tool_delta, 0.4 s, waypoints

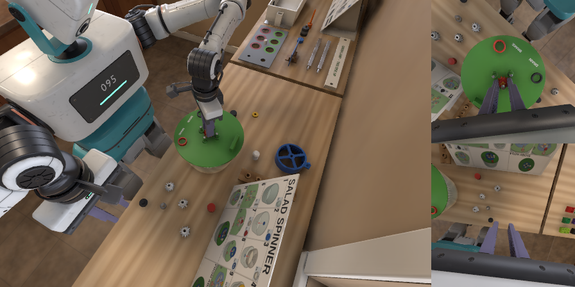R -226 482 115, 0 100 0, -45 0 -89, 25. L -32 581 399, 0 100 0, -37 0 93, 22. Base. Camera 745, -1 86 51, 100 1 0

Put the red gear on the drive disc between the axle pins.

R500500500 L500500501500500500515 B500500500
